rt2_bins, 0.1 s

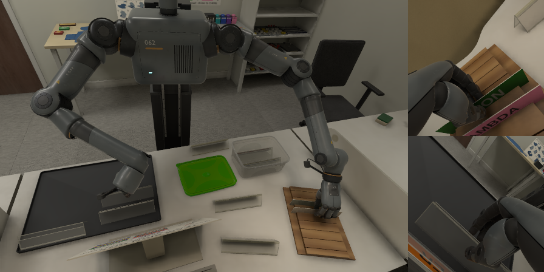R 394 -195 43, 0 0 -100, -95 -30 0, 18, tips 16 28 124, 25 64 125, 6 61 123, -13 41 61. L 555 549 46, 2 2 -100, -98 21 -1, 7, tips 17 -36 124, 25 -60 124, 6 -58 125, -14 -59 121. Base. Camera 915 -9 814, -72 15 -68, 14 99 7

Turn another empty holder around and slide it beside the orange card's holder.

0 128 128 128 128 128 128 196 128 127 128 128 129 128 128 129 128 128 128 128 128 128 128 128 128 128 255 128 127 128 128 129 128 128 129 128 128 129 128 128 128 128
